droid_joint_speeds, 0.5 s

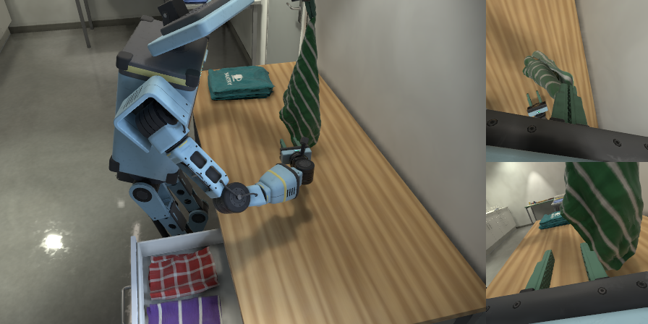R joints 55 19 -54 73 127 -63 -90, 457 45 938, -21 97 -9, 98 21 0, 42. L joints 150 26 -99 72 -75 106 -59, 517 210 1385, 32 16 -94, 93 -23 27, 2. Torso joints 487. Base. Camera 317 -1238 1893, -2 77 -64, 100 4 0

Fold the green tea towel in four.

[0.00, 0.00, 0.00, 0.00, 0.00, 0.00, 0.00, 0.62, 0.00, -0.12, -0.09, -0.17, 0.03, 0.16, 0.50, 1.00, 0.000, 0.000, 0.000, 0.000]
